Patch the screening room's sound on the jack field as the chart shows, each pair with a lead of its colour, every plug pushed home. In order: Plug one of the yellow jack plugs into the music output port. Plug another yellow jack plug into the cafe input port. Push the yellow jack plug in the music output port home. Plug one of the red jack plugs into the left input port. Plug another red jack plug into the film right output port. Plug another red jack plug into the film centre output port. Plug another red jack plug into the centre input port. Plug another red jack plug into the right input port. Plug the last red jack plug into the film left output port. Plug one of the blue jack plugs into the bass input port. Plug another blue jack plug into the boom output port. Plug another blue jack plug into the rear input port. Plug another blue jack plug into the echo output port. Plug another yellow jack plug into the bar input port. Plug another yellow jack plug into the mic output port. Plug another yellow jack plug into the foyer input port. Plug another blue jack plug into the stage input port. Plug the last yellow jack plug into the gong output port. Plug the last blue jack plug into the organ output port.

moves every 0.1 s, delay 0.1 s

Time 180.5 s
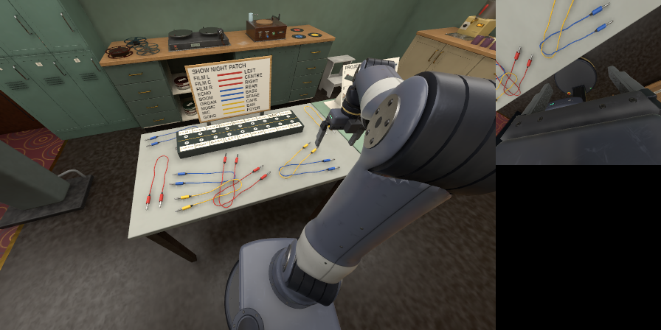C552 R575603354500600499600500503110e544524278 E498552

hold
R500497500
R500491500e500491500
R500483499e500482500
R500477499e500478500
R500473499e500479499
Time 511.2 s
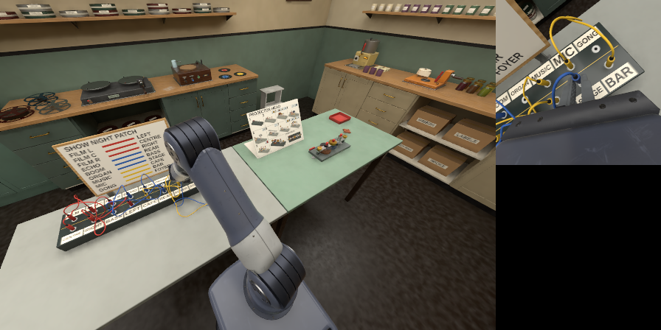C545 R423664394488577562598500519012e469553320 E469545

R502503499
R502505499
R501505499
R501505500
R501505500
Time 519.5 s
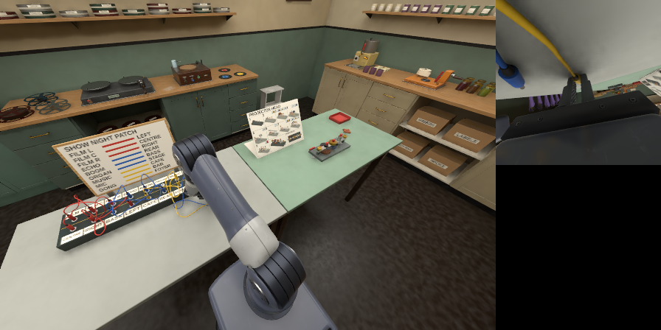C545 R481686371575564517477501597012e463572332 E469545

R496474501498503504500
R495466504497508509500
R495465512495513517500
R495468520493516524500
R494472530493517529500
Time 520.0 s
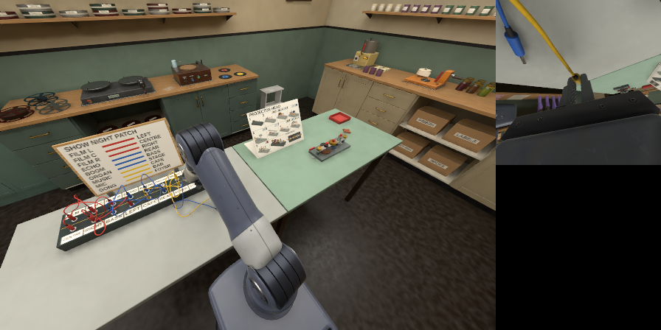C545 R478673373566575506488503599012e471560330 E469545

R493477537494515532500
R492482544496512534500
R490485549498510536500
R488489550500507537500
R486492550502504537500
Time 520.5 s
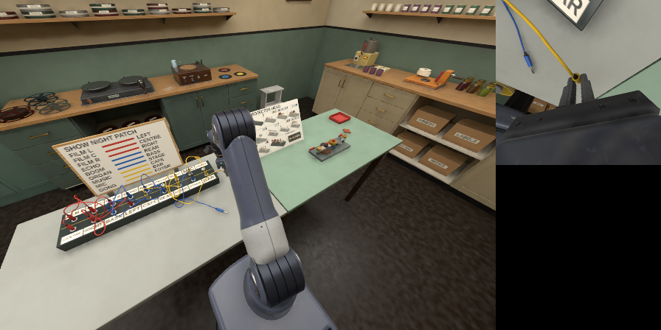C545 R472660398503599485509514599012e495557340 E469545

R481491544505501534500
R475487538507499532500
R465485526508496526500
R456487514507493519500
R448494502505491514500
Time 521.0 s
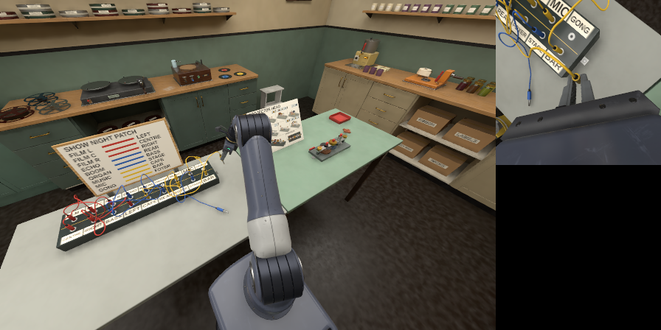C545 R458654418450586494500508600012e501565347 E469545

R445503494503490512500
R454514492502492509500
R464521492501494506500
R479521495501496503500
R492518497
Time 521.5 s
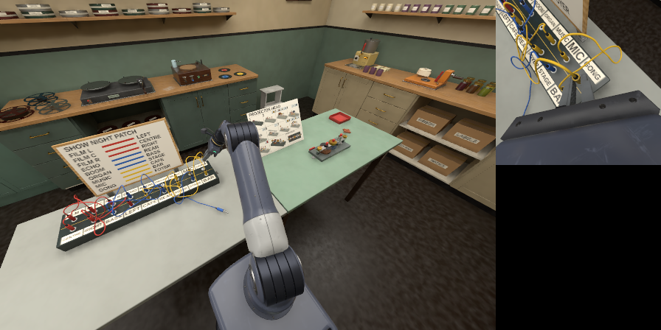C545 R434660416437577489485502599012e493575351 E469545

R498512498
hold
hold
hold
hold
hold
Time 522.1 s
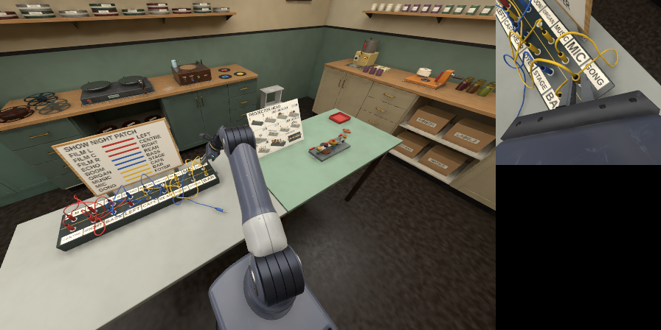C545 R433664415437577489484501599012e492576351 E469545

hold
R500500499
hold
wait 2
R501500499
R500502499
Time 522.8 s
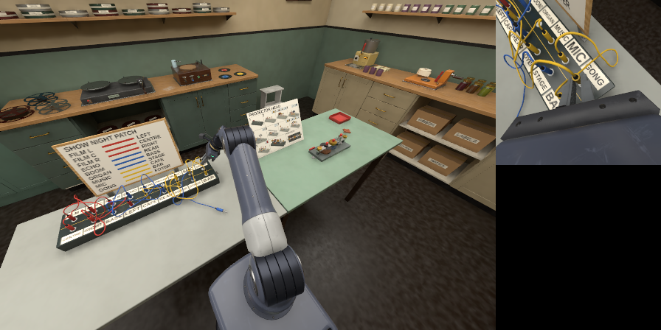C545 R433664415437577489484501599012e492577351 E469545

R500504499
R500505499
R501505499
R501505499
R501505499
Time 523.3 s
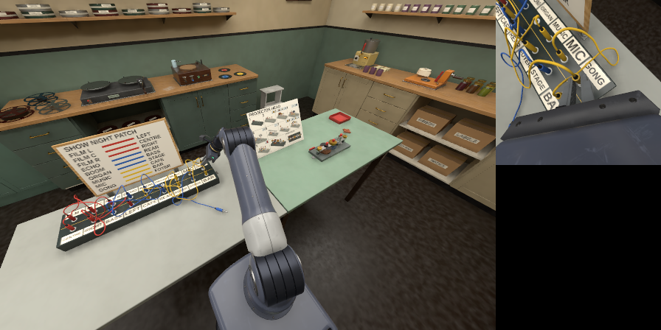C545 R433667415437577489484501599012e492578352 E469545

R500505499
R500505499
R500505499
R500507499
R500508499
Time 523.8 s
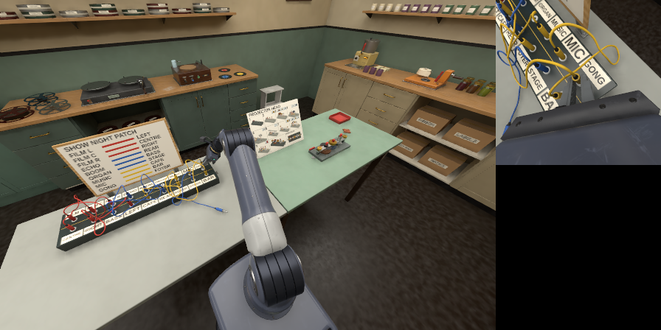C545 R433670415437577489484501599012e491580353 E469545

R500506499
R500507499
R500509499500500500500
R500511499
R500513499
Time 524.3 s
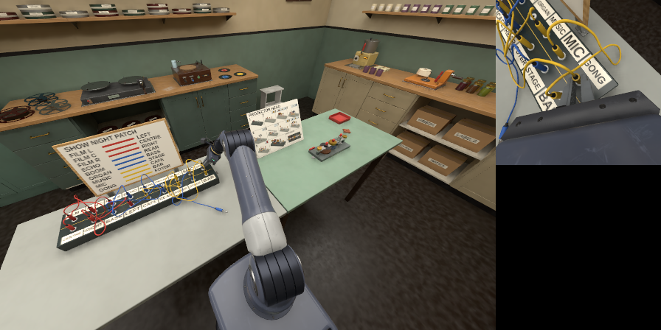C545 R433672416436576489484501599012e491582354 E469545

R500511499
R500510499
R500510499
R500513499
hold
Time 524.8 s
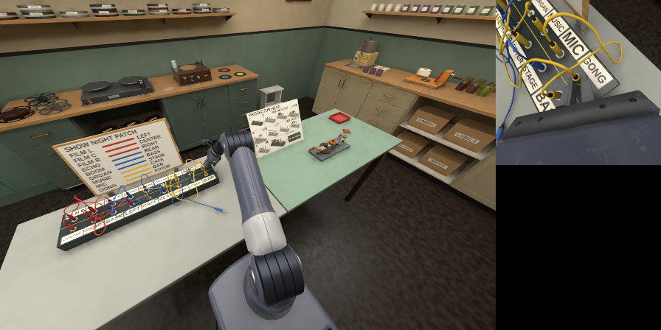C545 R433673416436576489484501599012e491583355 E469545

R500511499
R500509499
R499506499
R499504499
R500501499
R500499499
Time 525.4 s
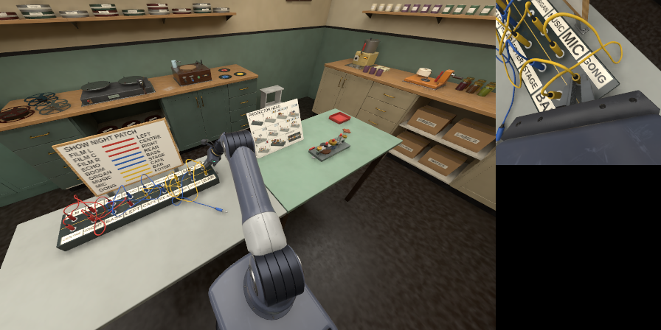C545 R433673416436576489484501599012e491583354 E469545

hold
R500498499
hold
hold
R500498499500500500514
hold
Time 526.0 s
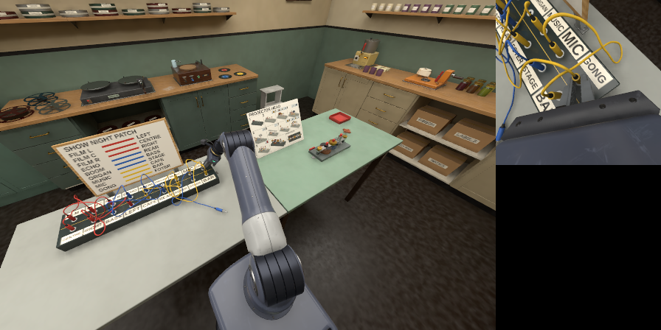C545 R433673415437577489484501599012e491582353 E469545

hold
hold
R502499500
R504494500
R508486501
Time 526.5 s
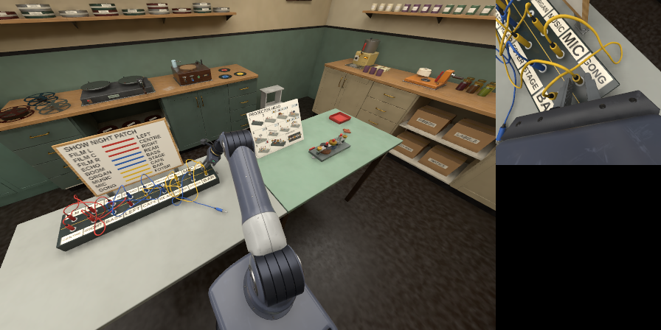C545 R433673415437577489484502599026e492581353 E469545

R515476502
R520467502
R523459501500500499500
R521455495498500496503
R515457486494501490500
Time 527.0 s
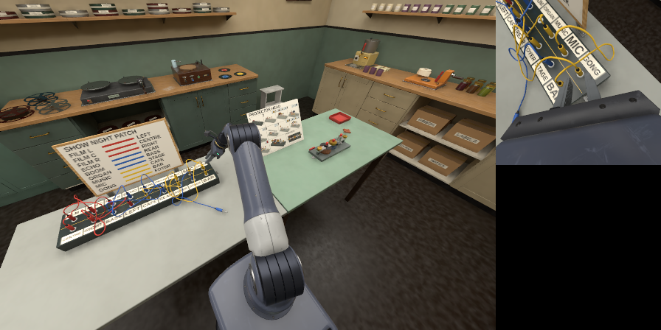C545 R441658417437577489484501599026e496572350 E469545

R509462475492503484500
R504469463490504478500
R502477452488505473500
R501489447488506471500
R502499446489507469500
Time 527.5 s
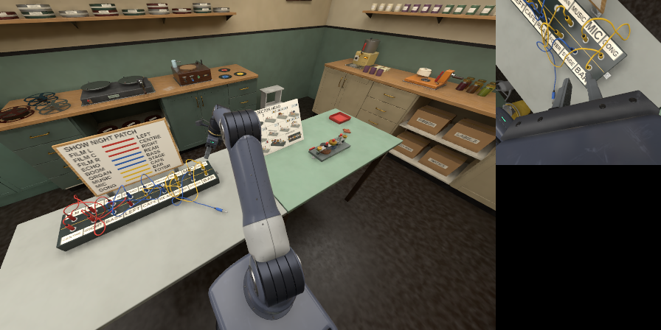C545 R446639399469592477496523597029e491555336 E469545

R503509446491506467500
R503518448493505465500
R503525453495504465500
R504532457498503465500
R505537465501502466500
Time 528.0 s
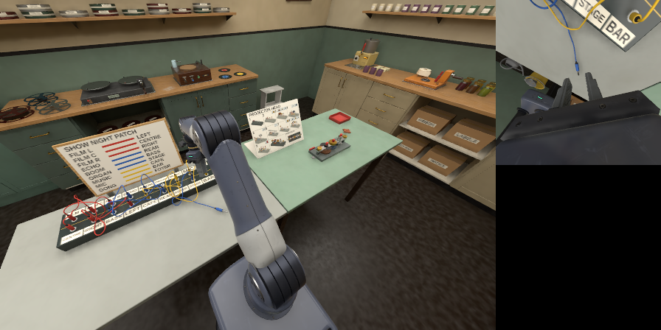C545 R447646374520592466522530593029e478555330 E469545

R504540472503501467500
R504542479505500470500
R504536486506499476500
R503527491505499484500
R502516495503499492500
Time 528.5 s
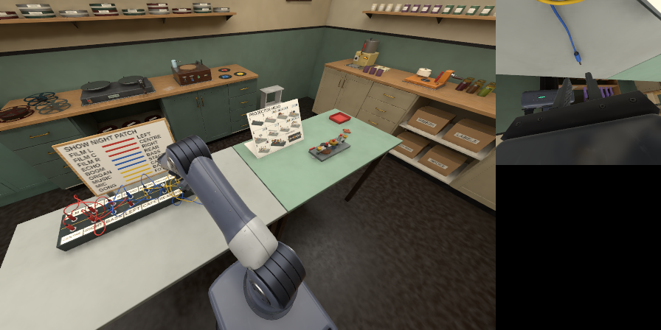C545 R450668360569567472534504594029e457577330 E469545

R502507498501500497500
hold
R501501500500500500500
R501500500
hold
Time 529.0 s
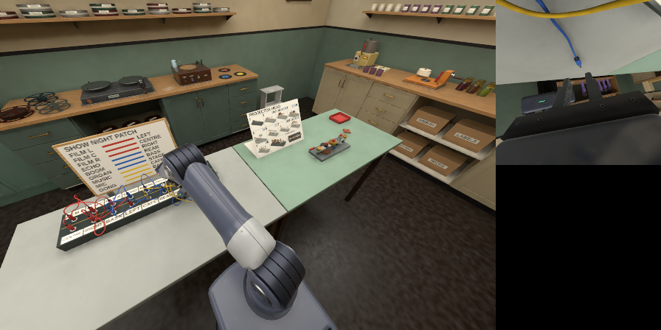C545 R450671359573563473534501594029e455579330 E469545

hold
hold
R507502497500500500497
R514506495
R522510494
R526515492
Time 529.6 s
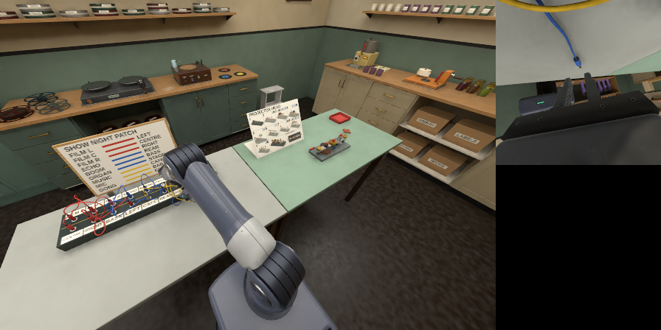C545 R454673358573563473534501594026e456578330 E469545

R525520492
R520523493
R515522495
R508516497
R504510498
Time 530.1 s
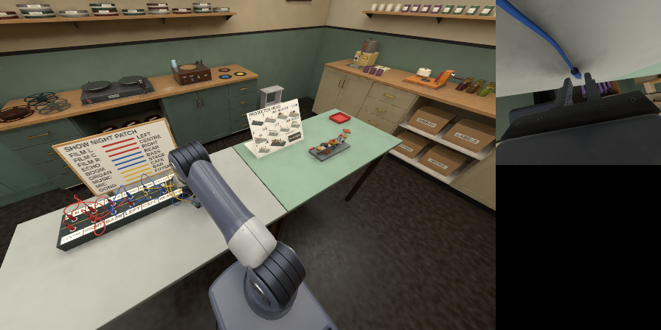C545 R464685354573563473534501594026e458580333 E469545

R502505499
hold
hold
R501500500500500501474
hold
hold
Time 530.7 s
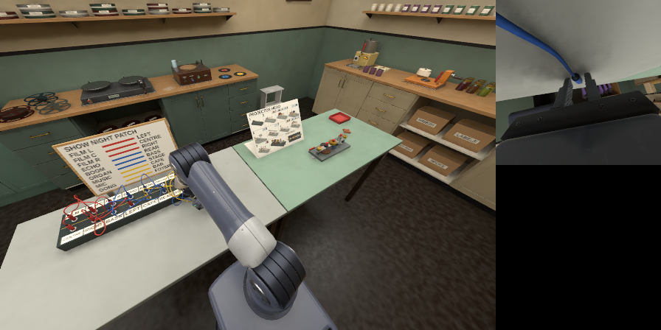C545 R465686354572564473534501594022e458580334 E469545

hold
hold
hold
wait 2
R499493499
R497485499
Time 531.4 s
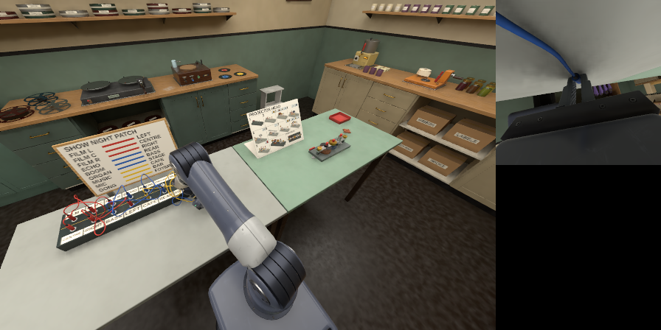C545 R465686354572564473534501594013e458580333 E469545

R497475495502499500500
R498468488504498500500
R498466477507496502500
R496471466511494504500
R489479459514492507500
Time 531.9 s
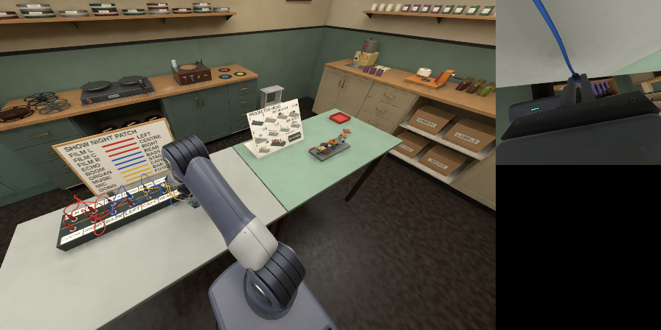C545 R463673349572566480531495595012e459567325 E469545

R481486457516491510500
R471495461516491514500
R461502466516492518500
R453506477516496523500
R448505488514501527500
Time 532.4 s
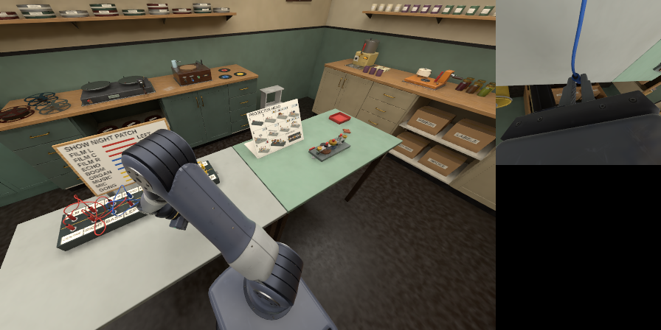C545 R447668327552583517519469593012e460548297 E469545

R449495502511506528500
R453483515510509528500
R459471526509510527500
R465465533508510524500
R468463538507511522500
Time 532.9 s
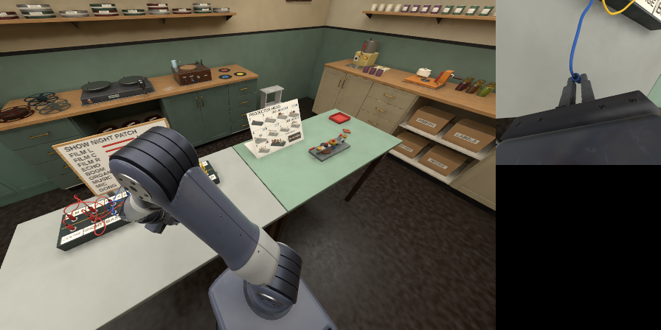C545 R421660333510594531548468582012e468540293 E469545

R470464540507511520500
R471467541507510519500
R471468543506510519500
R471472545506509518500
R471477547506509517500
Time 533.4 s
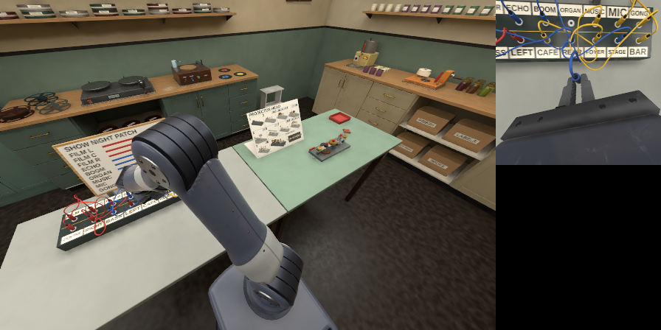C545 R405644353486590542571480568012e473538296 E469545

R471484548505509516500
R471492548504508515500
R472505545504506513500
R476517538503505509500
R484529526502503505500
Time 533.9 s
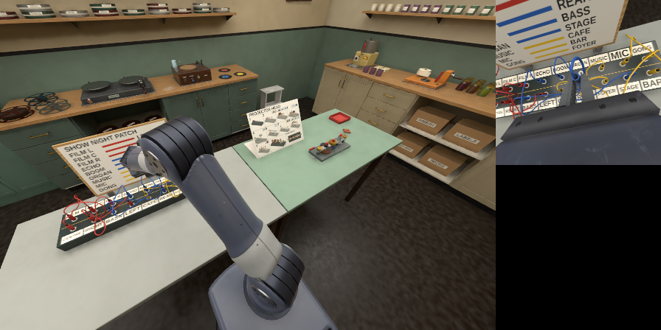C545 R389638378469579552584497555012e467546307 E469545

R492537514501501502500
R498541505
R500540501
R501533499
R502524499
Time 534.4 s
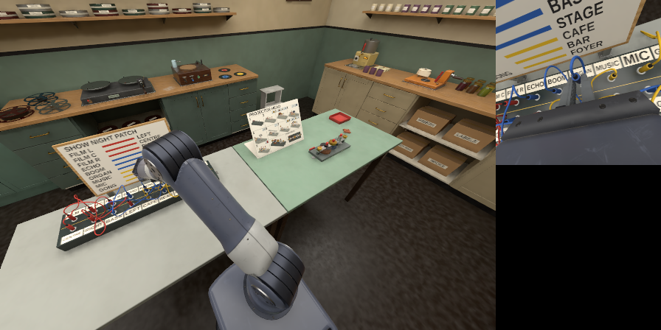C545 R384657386467577554585500552012e458559315 E469545

R502513499
hold
R501500500
hold
hold
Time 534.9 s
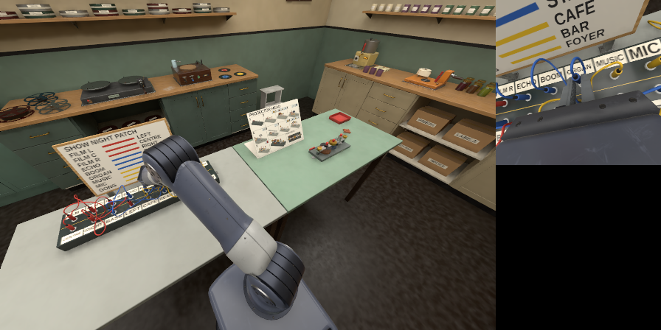C545 R384665386467577554585500552012e456563317 E469545

hold
hold
R502499499
hold
R502498500
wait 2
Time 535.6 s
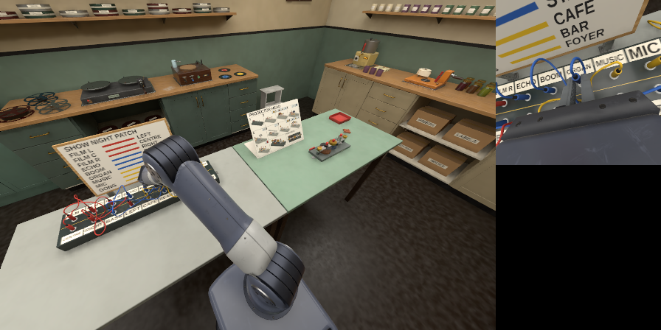C545 R384664386467577554585500552012e456563317 E469545

hold
R501500500
R501502500
R502504499
R502505499
R501505500
R501504500
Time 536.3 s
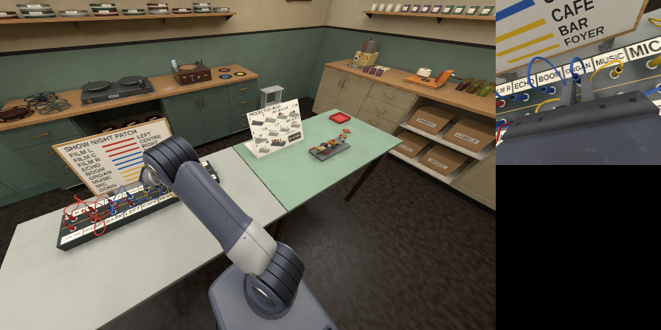C545 R384666386467577554585500552012e455564317 E469545

R502505500
R502505500
R501505500
R501505500
R502506500
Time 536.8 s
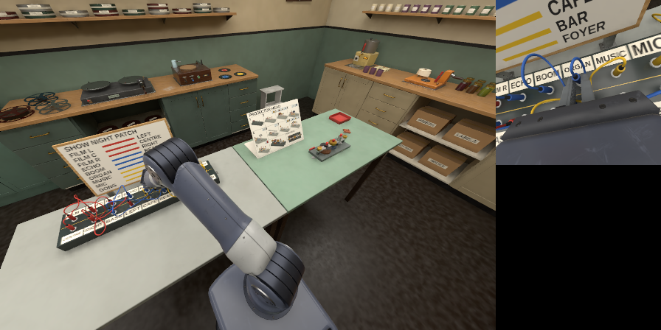C545 R384669386467577554585500552012e454566318 E469545

R502508500
R501508500
R501507500
R501509500
R502511500
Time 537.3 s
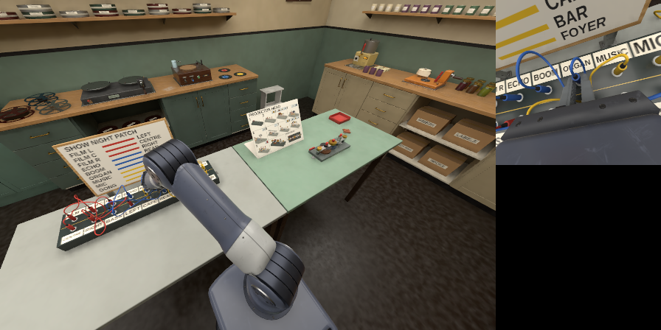C545 R384671386467577555585500552012e453567318 E469545

R502513500
R501514501
R501512501
R502513500500500500500
R502514500
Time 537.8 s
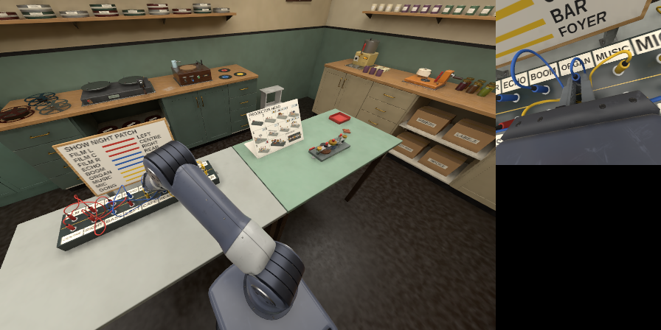C545 R384673386467577555586500552013e452568319 E469545

hold
R501511501
R501509501
R502506501
R502504501
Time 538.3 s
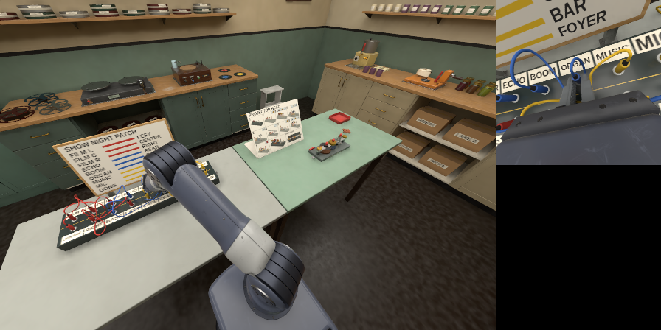C545 R384674386467577555586500552013e452569319 E469545

R502501501
R502499500
hold
R502498500
hold
hold
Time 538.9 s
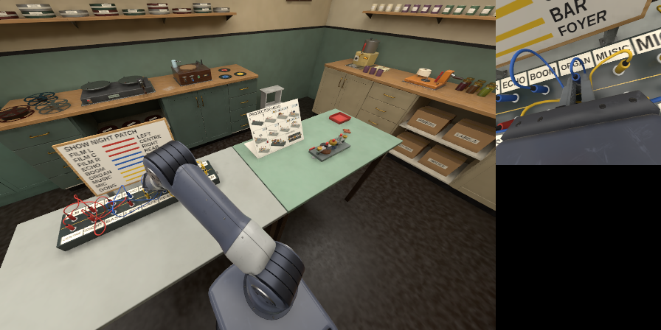C545 R384674386467577554586500552013e453568318 E469545

hold
hold
hold
hold
R502498500500500500513
